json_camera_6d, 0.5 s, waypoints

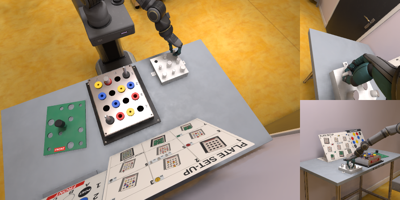R 124 -246 764, 2 37 93, 82 53 -23, 8, tips 12 27 104, 18 48 106, 3 46 105. Base. Camera 660, -1 -37 -93
{"arm": {"position": [0.124, -0.246, 0.764], "rotation": [0.574, -0.762, 0.299, 0.818, 0.528, -0.227], "gripper": 0.008, "thumb": [0.012, 0.027, 0.104], "index": [0.018, 0.048, 0.106], "middle": [0.003, 0.046, 0.105]}, "base": [0.000, 0.000, 0.000]}

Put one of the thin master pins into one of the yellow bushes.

{"arm": {"position": [0.084, -0.243, 0.692], "rotation": [0.652, -0.707, 0.275, 0.759, 0.601, -0.252], "gripper": 0.000, "thumb": [0.013, 0.031, 0.103], "index": [0.018, 0.045, 0.105], "middle": [0.003, 0.046, 0.104]}, "base": [0.000, 0.000, 0.000]}
